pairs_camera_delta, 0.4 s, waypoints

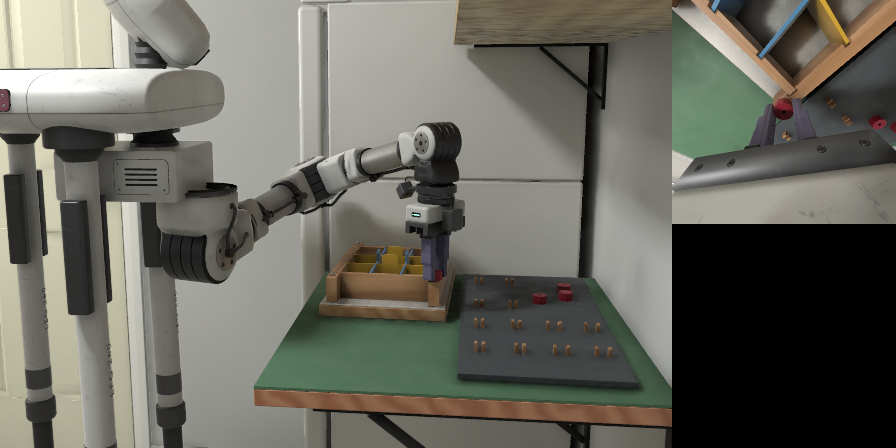R 171 82 1404, 1 98 18, 68 -14 72, 25. Base. Camera 1303, -1 -98 -18

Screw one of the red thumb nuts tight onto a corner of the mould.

rotation rx=+0.0 ry=+0.2 rz=+0.0 grip=+15 | base forward=+0 left=+0 turn_left=+0.0
